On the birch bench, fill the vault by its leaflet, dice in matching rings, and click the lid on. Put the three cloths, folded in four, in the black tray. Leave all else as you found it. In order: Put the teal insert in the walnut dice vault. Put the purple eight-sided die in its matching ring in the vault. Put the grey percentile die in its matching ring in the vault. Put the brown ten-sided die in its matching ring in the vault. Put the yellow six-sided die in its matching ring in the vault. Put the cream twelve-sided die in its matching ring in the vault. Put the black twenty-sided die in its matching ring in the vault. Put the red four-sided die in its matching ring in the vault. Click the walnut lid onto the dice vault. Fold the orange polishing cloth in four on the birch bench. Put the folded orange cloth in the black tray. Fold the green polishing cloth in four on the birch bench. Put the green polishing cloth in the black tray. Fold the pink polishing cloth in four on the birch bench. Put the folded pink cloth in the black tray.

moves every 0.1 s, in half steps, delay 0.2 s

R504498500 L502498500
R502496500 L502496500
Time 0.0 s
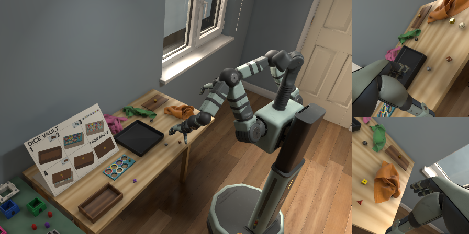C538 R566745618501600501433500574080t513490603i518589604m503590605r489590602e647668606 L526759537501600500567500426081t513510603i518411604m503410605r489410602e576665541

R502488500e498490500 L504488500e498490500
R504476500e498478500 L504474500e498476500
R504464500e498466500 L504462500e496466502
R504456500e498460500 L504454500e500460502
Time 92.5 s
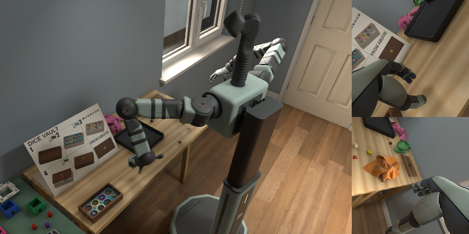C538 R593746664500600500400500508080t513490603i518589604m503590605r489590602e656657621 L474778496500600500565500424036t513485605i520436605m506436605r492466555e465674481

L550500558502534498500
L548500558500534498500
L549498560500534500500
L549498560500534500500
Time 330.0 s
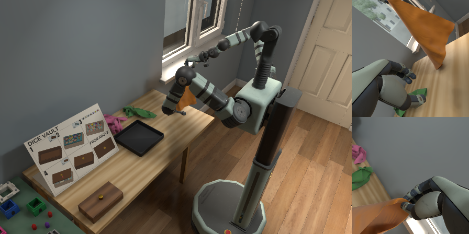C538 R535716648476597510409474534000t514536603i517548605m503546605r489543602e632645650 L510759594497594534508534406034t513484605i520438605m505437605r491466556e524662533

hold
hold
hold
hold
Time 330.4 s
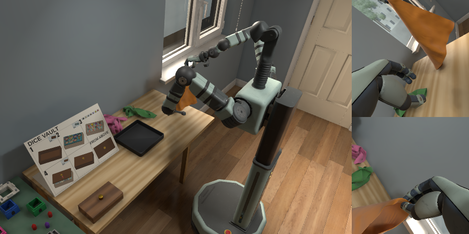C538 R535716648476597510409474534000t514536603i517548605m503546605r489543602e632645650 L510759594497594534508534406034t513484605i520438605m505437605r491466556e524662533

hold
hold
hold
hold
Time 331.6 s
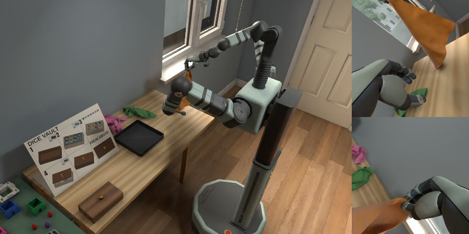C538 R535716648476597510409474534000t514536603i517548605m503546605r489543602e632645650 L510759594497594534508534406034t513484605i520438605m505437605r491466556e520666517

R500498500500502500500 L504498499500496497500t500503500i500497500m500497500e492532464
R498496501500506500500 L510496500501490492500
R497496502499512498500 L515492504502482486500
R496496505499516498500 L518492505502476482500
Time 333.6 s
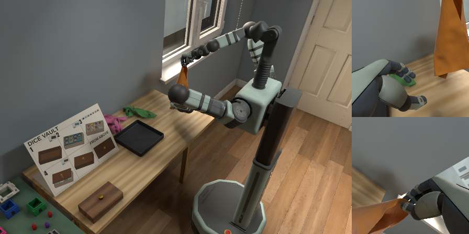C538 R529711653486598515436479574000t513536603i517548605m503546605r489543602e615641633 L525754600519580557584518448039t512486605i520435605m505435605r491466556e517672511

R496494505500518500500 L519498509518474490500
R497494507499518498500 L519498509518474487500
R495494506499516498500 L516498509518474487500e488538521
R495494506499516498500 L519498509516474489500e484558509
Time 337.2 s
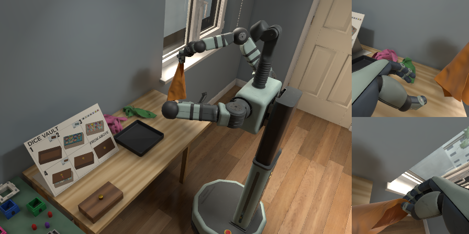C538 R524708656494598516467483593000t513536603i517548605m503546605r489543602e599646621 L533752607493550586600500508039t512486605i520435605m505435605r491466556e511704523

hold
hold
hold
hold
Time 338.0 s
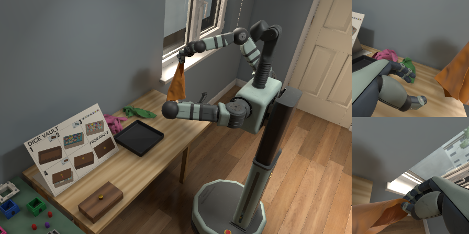C538 R524708656494598516467483593000t513536603i517548605m503546605r489543602e599646621 L533752607493550586600500508039t512486605i520435605m505435605r491466556e511704523

hold
hold
L505502511501496502500t500503500i500498500m500498500
L509506523501490502500t500505500i500496500m500496500
L512512535503486500500i500496500m500496500
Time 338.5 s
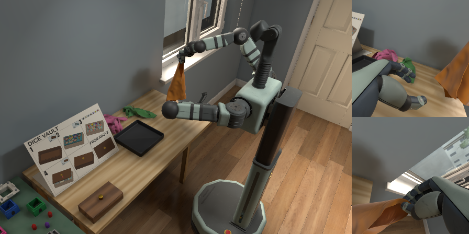C538 R524708656494598516467483593000t513536603i517548605m503546605r489543602e599646621 L533752607493550586600500508039t512486605i520435605m505435605r491466556e511704523

L515514543504484502500
L515514546504482502500
L515514546504480502500
L515514546506480501500
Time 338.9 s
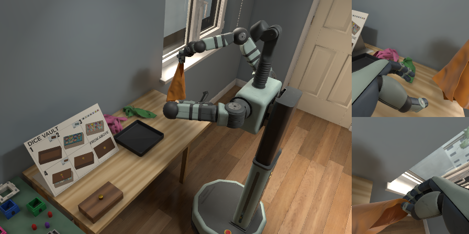C538 R524708656494598516467483593000t513536603i517548605m503546605r489543602e599646621 L535755613485548586599501517048t512491605i520431605m505431605r491466556e513711533

L515514546506482501500
R503498500 L513516547503484500500
L509518548503486500500
L504520548504488502500
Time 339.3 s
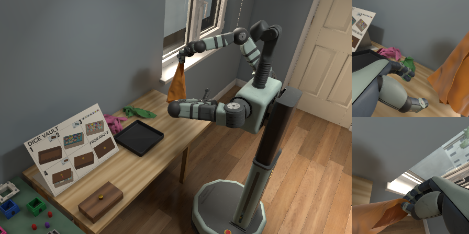C538 R524708656494598516467483593000t513536603i517548605m503546605r489543602e599646621 L537758623472545585595500531048t512491605i520430605m505430605r491466556e519719546

L504518548504490502500
L503514539504492502500
L503510525
L502504510503498500500
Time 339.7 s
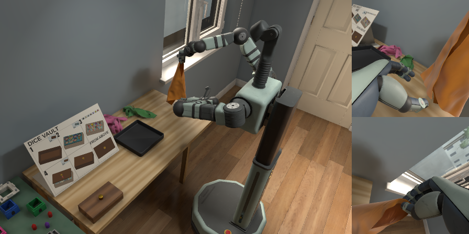C538 R524708657494598516467483593000t513536603i517548605m503546605r489543602e599646621 L538762634464543583592501540048t512491605i520430605m505430605r491466556e527725556

hold
L502500499500500500500
hold
hold
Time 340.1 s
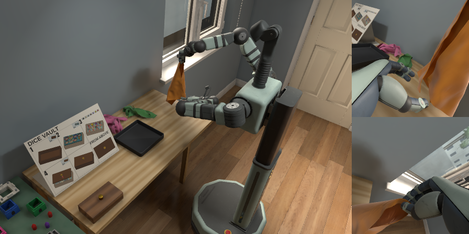C538 R524708657494598516467483593000t513536603i517548605m503546605r489543602e599646621 L538763637462542582591500542048t512491605i520430605m505430605r491466556e529726559

L502498499
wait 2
L496498501t500497500i500502500m500502500
L489500505t500494500i500505500m500505500
L484502509
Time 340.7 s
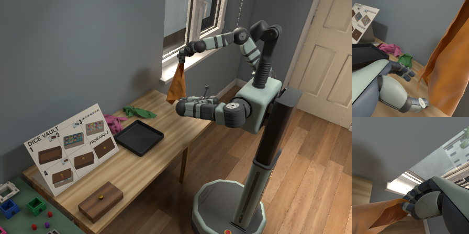C538 R524708657494598516467483593000t513536603i517548605m503546605r489543602e599646621 L538764638462542582591500542048t512491605i520430605m505430605r491466556e529726559

L481502511t500499500i500501500m500502500
L479502512t501491499i500504500m500504500r500500499
L479502512499500498500t500499500i500501500m500501500r501500500
L484502509t500495500i500503500m500503500
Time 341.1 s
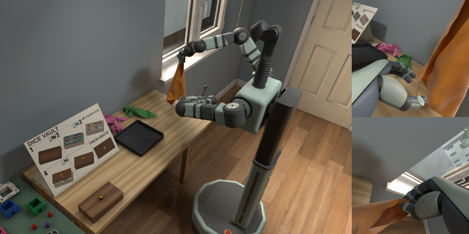C538 R524708657494598516467483593000t513536603i517548605m503546605r489543602e599646621 L535764639462542582591501542039t512486605i520435605m505435605r491466556e529727558

L489500505t500502500i500501500m501500500
L495500503
Lr499500500
Li500499500
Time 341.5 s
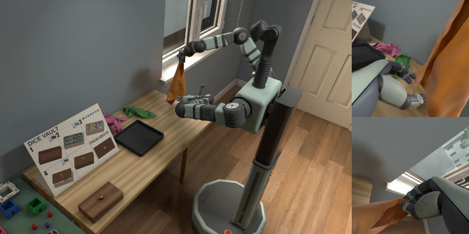C538 R524708657494598516467483593000t513536603i517548605m503546605r489543602e599646621 L531765642462543582591500542032t513482604i520437605m505437605r492466555e529728557

Lm499500500
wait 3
Lt500499500i500502500m500502500
Lt500495500i500505500m500505500
Li500505500
Lt500496500i500505500m500505500
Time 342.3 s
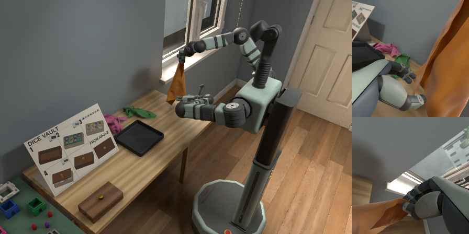C538 R524708657494598516467483593000t513536603i517548605m503546605r489543602e599646621 L531765642462543582591500542035t513484604i520437605m505437605r491466555e529728557

Lt500496500i500505500m500505500
Li500505500m500505500
Lt500496500i500505500m500505500
Lt500496500i500505500m500505500
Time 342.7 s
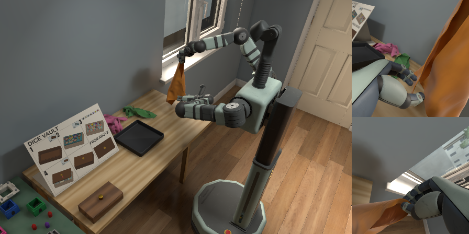C538 R524708657494598516467483593000t513536603i517548605m503546605r489543602e599646621 L531765642462543582591500542023t513479604i520443605m505443605r491466555e529728557

Lt500496500i500505500m500505500
Lt500496500i500506500m500505500
Lt500496500i500506500m500505500
Lt500496500i500506500m500505500
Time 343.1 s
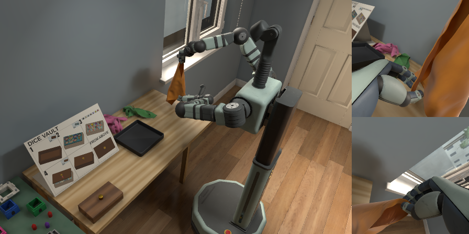C538 R524708657494598516467483593000t513536603i517548605m503546605r489543602e599646621 L531765642462543582591500542012t513475604i520449606m505450605r491466555e529728557

Lt500496500i500506499m500505500
Lt499496500i500506499m500505500
Lt499495500i500505499m500505500
Lt500495500i500504499m500505500
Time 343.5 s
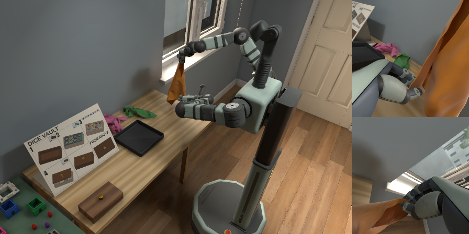C538 R524708657494598516467483593000t513536603i517548605m503546605r489543602e599646621 L531765642462543582591500542001t513470604i520456606m505456606r491466555e529728557

Lt500493500
Lt500493498i499503499m500504498
Lt501486496i497506498m499508496r500500499
Lt501481493i496509496m499511494r500500497
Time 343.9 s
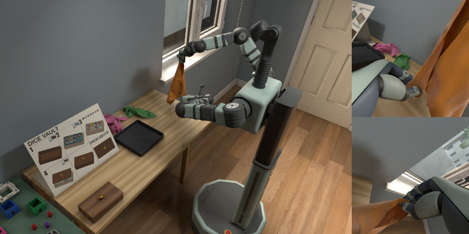C538 R524708657494598516467483593000t513536603i517548605m503546605r489543602e599646621 L531765642462543582591500542000t513469606i521459605m505458607r491466555e529728557

Lt501480492
hold
Lr500500498
Lt501482493r500500498
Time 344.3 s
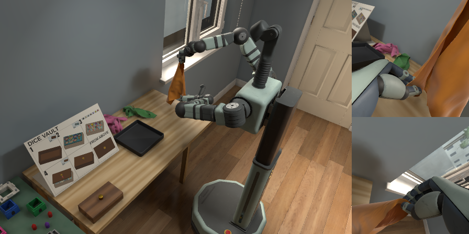C538 R524708657494598516467483593000t513536603i517548605m503546605r489543602e599646621 L531765642462543582591500542000t513467605i521459605m503461606r491466553e529728557

Lr500500498
Lr500500498
Lr500499498
Lr500499498
Lr500499498
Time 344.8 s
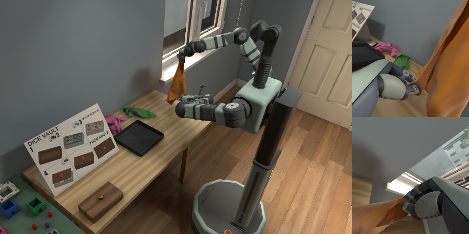C538 R524708657494598516467483593000t513536603i517548605m503546605r489543602e599646621 L531765642462543582591500542000t513467605i521459605m502463605r491466550e529728557

hold
Lr500499499
Lr500499499
hold
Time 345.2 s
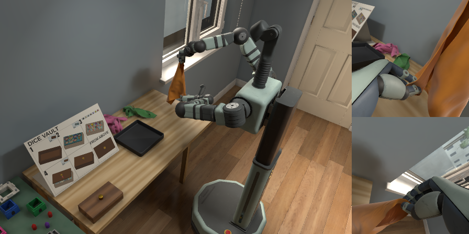C538 R524708657494598516467483593000t513536603i517548605m503546605r489543602e599646621 L531765642462543582591500542000t513467605i521459605m502463605r491465548e529728557

L500498497
hold
hold
hold
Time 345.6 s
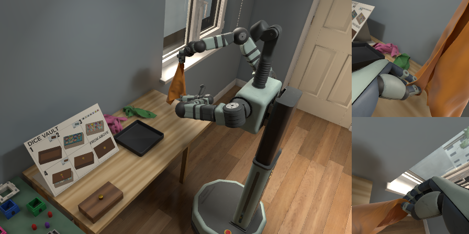C538 R524708657494598516467483593000t513536603i517548605m503546605r489543602e599646621 L531765642462543582591500542000t513467605i521459605m502463605r491464547e529728557

hold
hold
hold
hold
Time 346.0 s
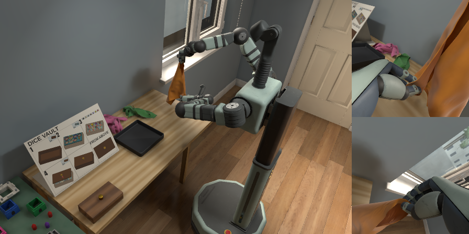C538 R524708657494598516467483593000t513536603i517548605m503546605r489543602e599646621 L530765642462543582591500542000t513467605i521459605m502463605r491464547e529728557

hold
hold
hold
hold
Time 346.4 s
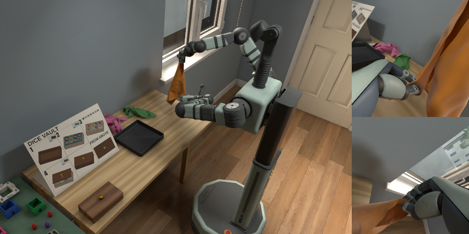C538 R524708657494598516467483593000t513536603i517548605m503546605r489543602e599646621 L530765642462543582591500542000t513467605i521459605m502463605r491464547e529728557

Le498512494
hold
Le501518492
hold
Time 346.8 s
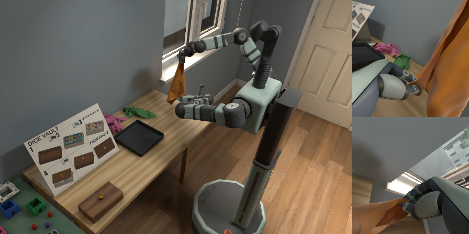C538 R524708657494598516467483593000t513536603i517548605m503546605r489543602e599646621 L530765642462543582591500542000t513467605i521459605m502463605r491464547e529728557

Le505514497
Le508516497
Le510516500
Le510516503
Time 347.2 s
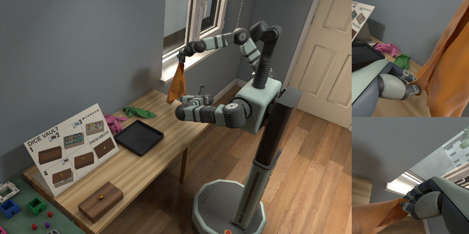C538 R524708657494598516467483593000t513536603i517548605m503546605r489543602e600647621 L530765642462543582591500542000t513467605i521459605m502463605r491464547e529731556

Le511514505
L502498496e511514505
R505500497500498500500 L499498491498504501500e503506498
R508504497500496500500 L495498486494506502500e492502489
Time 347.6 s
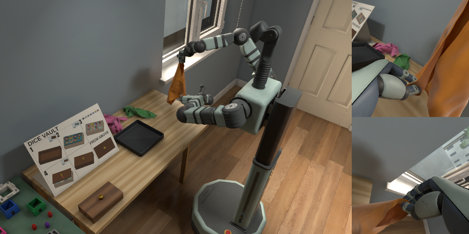C538 R524708657494598516467483593000t513536603i517548605m503546605r489543602e600647621 L530765642462543582591500542000t513467605i521459605m502463605r491464547e531735556

R508504497500494500500 L492496481492508503500e483498480
R507504495500492500500 L489496478491510504500
R507506495500492500500 L487496475490512502500
R510508498498492501500 L486494473488512504500
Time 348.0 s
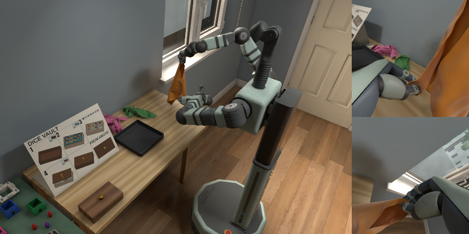C538 R525709656494599516464483592000t513536603i517548605m503546605r489543602e601646622 L529765639466546582593503537000t513467605i521459605m502463605r491464547e530736554

R510508498498490501500 L487492470488512504500
R510508498500488500500 L487490470486514505500
R512508496500488500500 L484490470486516505500
R511510495500488500500 L483488468485516506500
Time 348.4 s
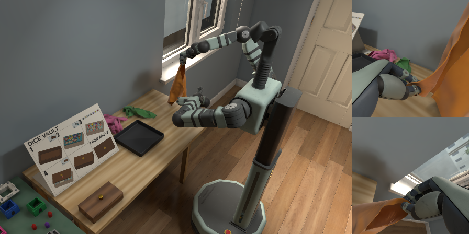C538 R527711656493599515458483589000t513536603i517548605m503546605r489543602e604645625 L526764633472552581596508528000t513466605i521459605m502463605r491464547e525735547

R512510496500488500500 L481486467483516504500
R514512495499486498500 L481484467483518504500
R514512495499486498500 L483480468482518505500
R515512497498486501500e515502528 L484478470482518505500
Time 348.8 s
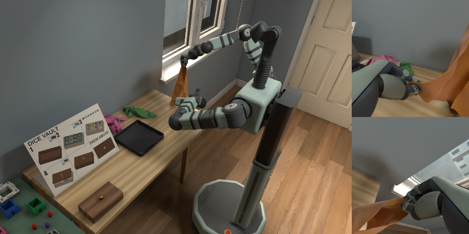C538 R529713656492599514450484585000t513536603i517548605m503546605r489543602e607644628 L522762626479560577598514515000t513466605i521459605m502463605r491464547e521733538

R515512497498486501500e516504530 L484478470482520505500
R515514497500486500500 L483474473480520507500
R515514497500486500500 L484472474480520507500e493494473
R515512497500486500500 L484472474482520505500
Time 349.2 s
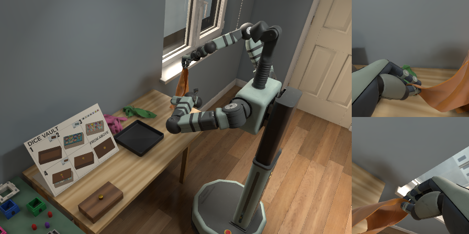C538 R531717655491599513441485579000t514536603i517548605m503546605r489543602e611643633 L518758620487569571598520499000t513466605i521459605m502463605r491464547e517731528

R514512495500484500500 L486468476482520505500
R515512497498484501500 L488468476480520507500e481450484
R515512497498486501500 L491468480480520507500e479436483
R515512497500486500500 L490466482482520505500e482434478
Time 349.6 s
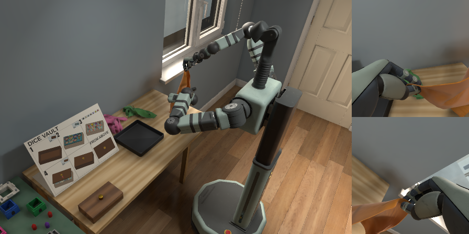C538 R534720654490599512433485572000t514536603i517548605m503546605r489543602e615643638 L515752615494578562596522481000t513466605i521459605m502463605r491464547e515728522

R515514497499486498500 L489466484481520504500e488438479
R514512495500486500500 L490466485481518504500e490440485
R514512495500486500500 L494466487482518505500e494442487
R512510496498486501500 L496466491483518507500e495446489
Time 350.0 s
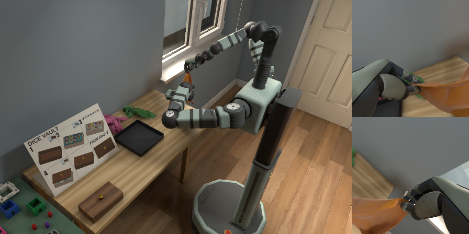C538 R536723654489599510425486565000t514536603i517548605m503546605r489543602e619644642 L512746611499586551591522464000t513465605i521458605m502463605r491464547e512714518

R513510498498488501500 L495466493483518504500e496448491
R513510498500488500500 L495468493483516504500e499450496
R512510496499488498500 L497470495485516506500e502450496
R510510498500488500500 L498470497486516505500e503454498
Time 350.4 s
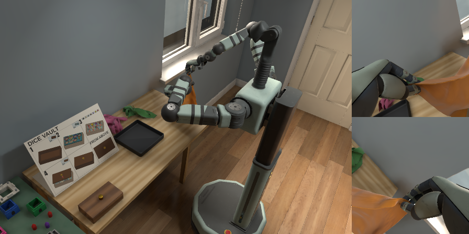C538 R539725653488599508420485558000t514536603i517548605m503546605r489543602e623645646 L511739609502592540584520450000t513465605i521458605m502463605r491464547e511702516

R510508498500490500500 L499472498488514504500e504462502
R510508498500490500500 L502474499488512504500e505466507
R509506496500492500500 L502478499488512504500e505470507
R508506497500492500500 L503478500490510502500e505470504
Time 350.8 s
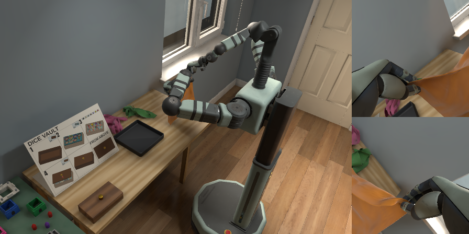C538 R540728653488599507415486551000t514536603i517548605m503546605r489543602e626647649 L510734608502595530577518439000t513465605i521458605m502463605r491464547e511692515

R507506500500494500500 L503482500492508503500e505474504
R507504500498496501500 L503484500494506502500e505480507
L502490499496504501500
R503500498500498500500
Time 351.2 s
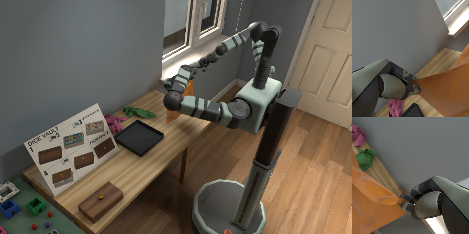C538 R542729653488599507413486546000t514536603i517548605m503546605r489543602e628648651 L510730608502597524573515433000t513465605i521458605m502463605r491464547e512686516

hold
hold
hold
R502498499
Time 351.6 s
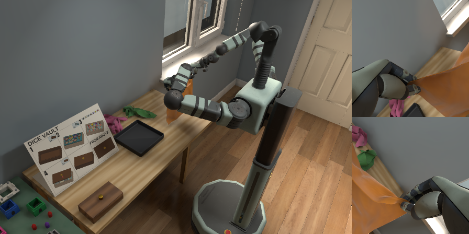C538 R542729653488599506412486545000t514536603i517548605m503546605r489543602e628649652 L510729608502598522572514432000t513465605i521458605m502463605r491464547e513684516

hold
hold
hold
hold
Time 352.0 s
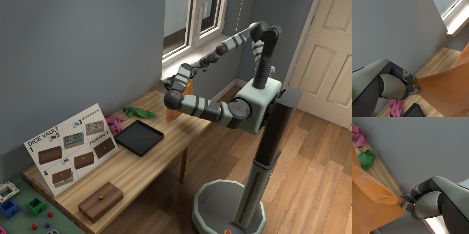C538 R542729653488599506412486545000t514536603i517548605m503546605r489543602e628649652 L510729608502598522572514432000t513465605i521458605m502463605r491464547e513684516

R500498497
hold
hold
hold
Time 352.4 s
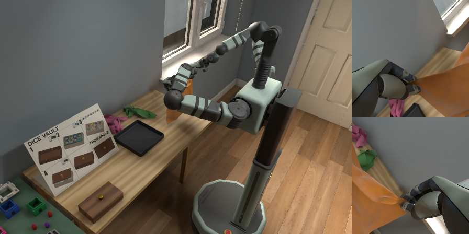C538 R542729652488599506412486545000t514536603i517548605m503546605r489543602e628648652 L510729608502598522572514432000t513465605i521458605m502463605r491464547e513684516

hold
hold
hold
hold
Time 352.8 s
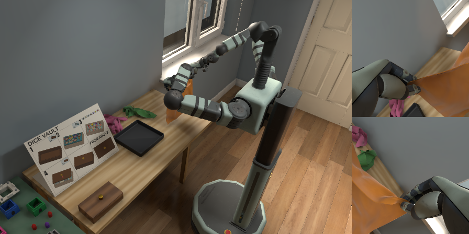C538 R541729652488599506412486545000t514536603i517548605m503546605r489543602e628648652 L510729608502598522572514432000t513465605i521458605m502463605r491464547e513684516

hold
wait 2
R509500496499500498500 L508500494498500501500
R519500492 L512500486495500503500e504482499
R526500489499500496500 L519500479492500503500e510468500
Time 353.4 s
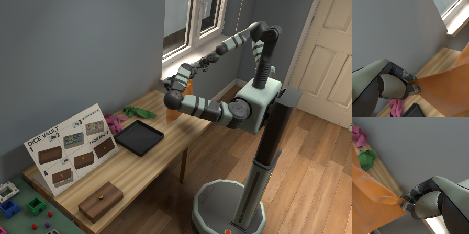C538 R542729652488599506412486545000t514536603i517548605m503546605r489543602e628648652 L510729608502598522572514432000t513465605i521458605m502463605r491464547e513684516

R532500487499500496500 L526500474490498502500e511462502
R532504487499500496500 L526502474490498502500e512464506
R529506489498500497500 L521506478491498504500e513466508
R518512495498500497500 L511512488489498505500e510474515
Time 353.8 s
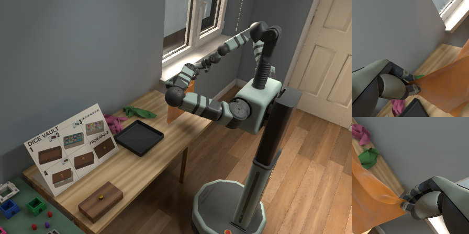C538 R546730650490599505412489546000t514536603i517548605m503546605r489543602e631647652 L513730604500599517572512432000t513465605i521458605m502463605r491464547e514679516

R507520500 L504518495489500505500e508482519
R496526505 L495524503492500506500e505486518
R489528508 L489528508495498506500e505490521
R484528509 L485528510e502498520
